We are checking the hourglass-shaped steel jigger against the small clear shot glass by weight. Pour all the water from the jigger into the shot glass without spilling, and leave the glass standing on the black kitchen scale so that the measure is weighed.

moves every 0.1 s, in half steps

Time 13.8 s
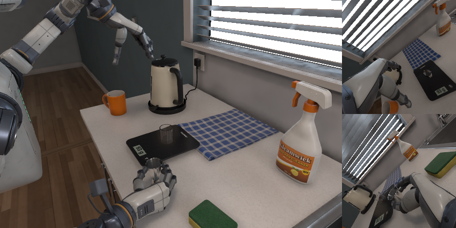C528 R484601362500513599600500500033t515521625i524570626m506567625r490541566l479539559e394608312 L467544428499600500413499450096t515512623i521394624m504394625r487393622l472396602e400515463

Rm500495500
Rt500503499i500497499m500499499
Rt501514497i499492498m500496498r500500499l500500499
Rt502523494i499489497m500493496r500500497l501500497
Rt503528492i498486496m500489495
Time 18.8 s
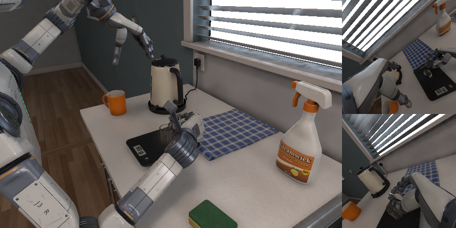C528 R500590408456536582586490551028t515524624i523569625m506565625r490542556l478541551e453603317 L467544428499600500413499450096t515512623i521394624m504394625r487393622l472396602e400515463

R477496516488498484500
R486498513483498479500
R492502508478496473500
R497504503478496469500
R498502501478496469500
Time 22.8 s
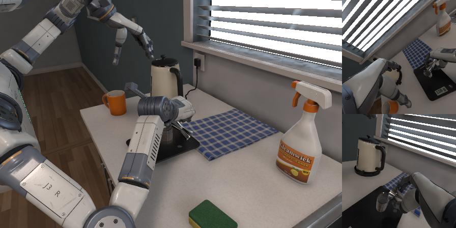C528 R498588407490585552569468565028t515523624i523569625m506565625r490542556l478541551e468586308 L467544428499600500413499450096t515512623i521394624m504394625r487393622l472396602e400515463

R498498468522508531500
R497498466524508532500
R494500463524508532500e464510459
R492500462523508529500
R489502464523510529500
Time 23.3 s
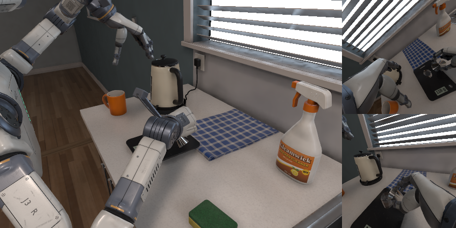C528 R496587398472565570581477554028t515523624i523569625m506565625r490542556l478541551e459588297 L467544428499600500413499450096t515512623i521394624m504394625r487393622l472396602e400515463

R489504464525510530500
R489504466525510530500
R487506465525510528500
R486506467526510526500e443520480
R486506467528510526500
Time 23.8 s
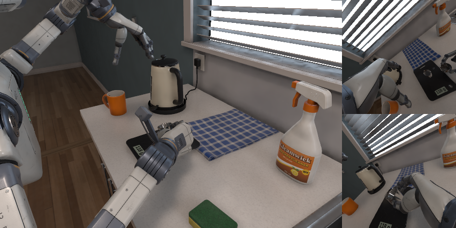C528 R492587389466538586590489541028t515523624i523569625m506565625r490542556l478541551e446590287 L467543428499600500413499450096t515512623i521394624m504394625r487393622l472396602e400515463

R486506469528512526500
R484508467526512526500
R478510452522518519500
R476512437516524511500
R473520426507530506500
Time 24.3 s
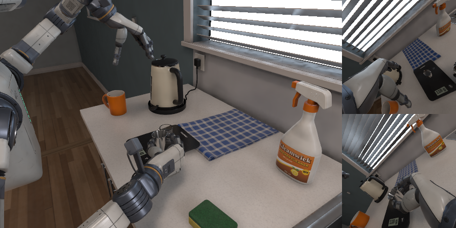C528 R488589377476513596597499525028t515523624i523569625m506565625r490542556l478541551e424596284 L467544428499600500413499450096t515512623i521394624m504394625r487393622l472396602e400515463

R475526425501534502500
R480536438500532500500
R484544454500526500500
R490540476501516498500
R496530493
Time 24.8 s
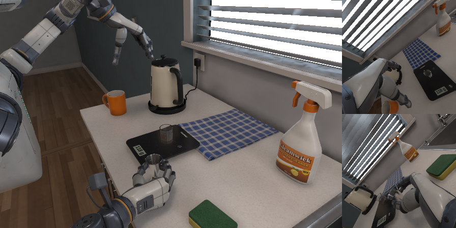C528 R484598362501513599600500499028t515523624i523569625m506565625r490542556l478541551e398596288 L467544428499600500413499450096t515512623i521394624m504394625r487393622l472396602e400515463

R500520500
R500512500
hold
R500502500
hold
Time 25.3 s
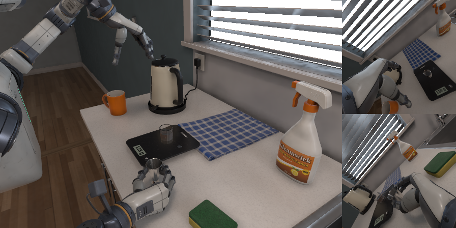C528 R484601362501512599600500499028t515524624i523569625m506565625r490542556l478541551e397598290 L467544428499600500413499450096t515512623i521394624m504394625r487393622l472396602e400515463

hold
Rt500513497i500493498m500494498
Rt499500500i500500501m500499500
Rt500498500i500502500m500502500
Rt500496500i499504500m500504500
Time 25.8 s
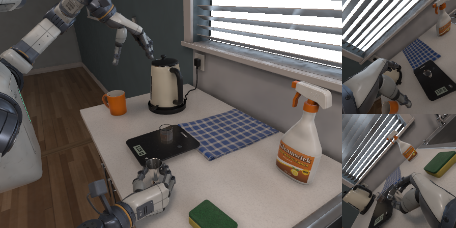C528 R484601362501512599600500499031t515522624i523570626m506566625r490542556l478541551e397598290 L467544428499600500413499450096t515512623i521394624m504394625r487393622l472396602e400515463

Rt500493500i500508499m500512500r500499502l500499501
Ri500506500l501497503
Rt500497500m500507500r500499506l501499505
Rr500499504l501499504
R501500496t500499500i500502500m500502500
